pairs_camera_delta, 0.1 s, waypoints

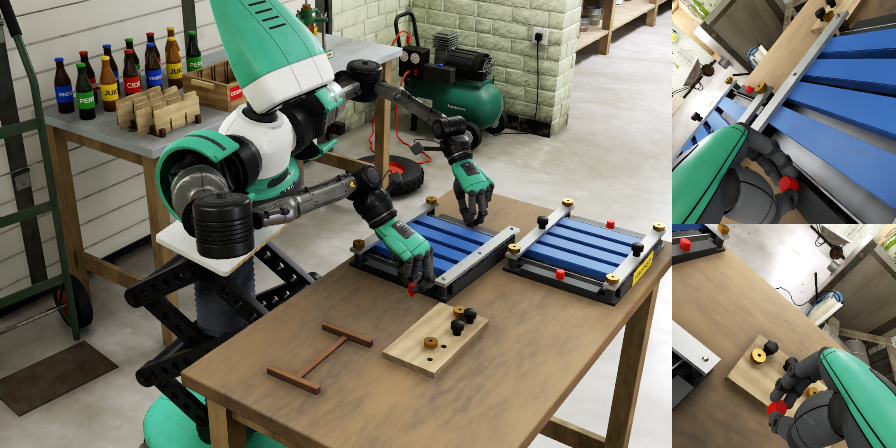R 147 114 1669, 3 89 45, 84 22 -50, 8, tips 15 36 123, 24 58 125, 6 60 125, -10 42 56, -22 42 51. L 310 -10 2016, 6 92 40, -44 -33 84, 7, tips 14 -35 123, 23 -57 125, 4 -58 125, -10 -43 56, -22 -42 51. Base. Camera 940, 0 -89 -45

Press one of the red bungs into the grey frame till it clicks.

R: position x=-10 y=-45 z=+93 rotation rx=-0.2 ry=+3.5 rz=+1.5 grip=-8 thumb thumb_x=+3 thumb_y=+24 thumb_z=-10 index index_x=-3 index_y=-13 index_z=-6 middle middle_x=-1 middle_y=-13 middle_z=-6 ring ring_x=+0 ring_y=+0 ring_z=+0 little little_x=+1 little_y=-1 little_z=+0 | L: position x=+0 y=+6 z=+4 rotation rx=+0.9 ry=-0.5 rz=+1.0 grip=-7 thumb thumb_x=+4 thumb_y=-27 thumb_z=-11 index index_x=-2 index_y=+12 index_z=-5 middle middle_x=+0 middle_y=+13 middle_z=-6 ring ring_x=+0 ring_y=+0 ring_z=+0 little little_x=+1 little_y=+1 little_z=+0 | base forward=+0 left=+0 turn_left=+0.0
